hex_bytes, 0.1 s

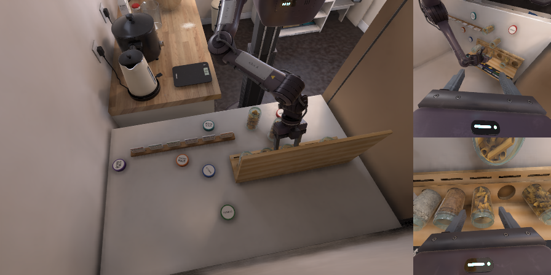R 292 732 366, 8 93 -35, 98 0 22, 76. L 430 320 684, -40 76 -51, 82 54 17, 80. Base. Camera 862, -4 87 50, 100 4 0

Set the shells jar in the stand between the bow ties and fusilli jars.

8C27D473D7D77C379D38A80080080080080080045D800800800
